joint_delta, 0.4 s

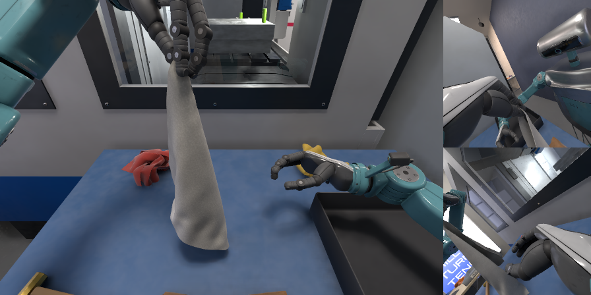R joints 51 51 -40 97 140 -49 11, 509 -127 174, -42 90 -7, 91 42 0, 26, tips 15 27 124, 21 67 125, 4 68 125. L joints 112 14 -52 52 141 -106 -35, 463 48 403, -48 -26 -84, 28 86 -42, 0, tips 12 -46 124, 21 -50 126, 4 -53 126. Torso joints 200. Base. Head 0 36. Camera 203 0 469, 81 0 -58, 0 -100 0

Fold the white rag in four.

R618339447294478342472501t500499500i500501500m500500500 L515489503475499484496500t507468485i497521490m501512494
